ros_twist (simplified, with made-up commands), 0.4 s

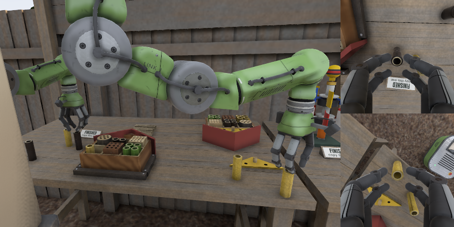R 195 -628 104, 0 0 -100, -49 87 0, 34, tips 19 -26 146, 18 25 147, -18 24 147, -18 -25 147. L 564 86 105, 0 0 -100, 22 98 0, 22, tips 18 19 147, 18 -19 147, -18 -19 146, -18 19 147. Base. Camera -292 -278 404, 96 -5 -29, -6 -100 -2

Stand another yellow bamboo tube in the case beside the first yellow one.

right_twist: {linear: {x: 0.000, y: -0.001, z: -0.007}, angular: {x: 0.00, y: 0.00, z: 0.00}}
right_gripper: {position: 0.026}
right_thumb: {thumb_x: 0.000, thumb_y: 0.007, thumb_z: 0.000}
right_index: {index_x: 0.000, index_y: -0.013, index_z: -0.001}
right_middle: {middle_x: 0.000, middle_y: -0.013, middle_z: -0.001}
right_ring: {ring_x: 0.000, ring_y: 0.013, ring_z: -0.001}
left_twist: {linear: {x: 0.000, y: 0.004, z: 0.008}, angular: {x: 0.00, y: 0.00, z: 0.00}}
left_gripper: {position: 0.022}
left_thumb: {thumb_x: 0.000, thumb_y: 0.000, thumb_z: 0.000}
left_index: {index_x: 0.000, index_y: 0.000, index_z: 0.000}
left_middle: {middle_x: 0.000, middle_y: 0.000, middle_z: 0.000}
left_ring: {ring_x: 0.000, ring_y: 0.000, ring_z: 0.000}
cmd_vel: {linear: {x: 0.000, y: 0.000}, angular: {z: 0.000}}
